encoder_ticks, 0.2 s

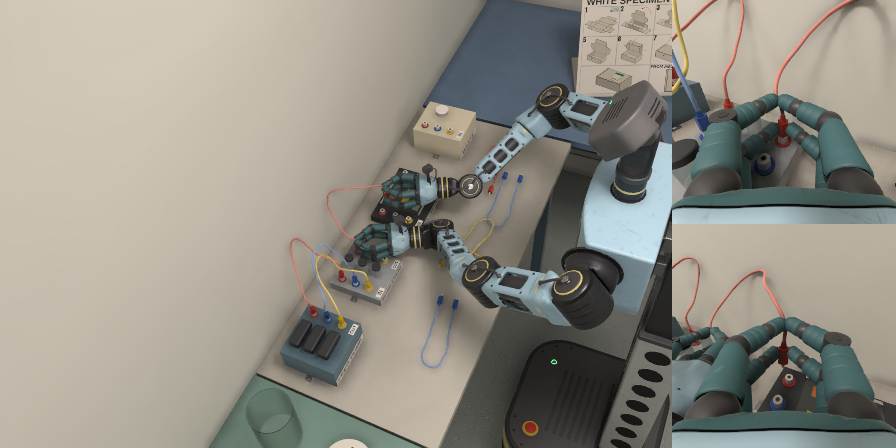R joints 67 37 -105 88 -54 -42 -137, 645 -79 122, 91 42 -2, 42 -91 0, 0, tips 18 -4 132, 19 8 131, -19 10 130, -19 -11 130. L joints 52 -10 -88 34 -35 -79 -155, 664 73 71, 88 47 0, 47 -88 -1, 0, tips 18 0 129, 19 -12 130, -19 -12 130, -19 10 130. Torso joints 685. Base. Camera -4 1067 1615, 38 -51 -77, -88 -45 -13
2812,2471,858,3049,1437,1572,493,0,18,-4,132,19,8,131,-19,10,130,-19,-11,130,2642,1937,1041,2439,1655,1144,289,0,18,0,129,19,-12,130,-19,-12,130,-19,10,130,685,0,0,2048

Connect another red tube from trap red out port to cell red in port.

2813,2471,859,3049,1439,1573,492,0,18,29,106,19,-36,92,-19,-33,94,-19,31,95,2644,1962,1048,2491,1666,1132,268,0,19,-27,108,19,29,97,-19,30,96,-19,-31,96,684,0,0,2048
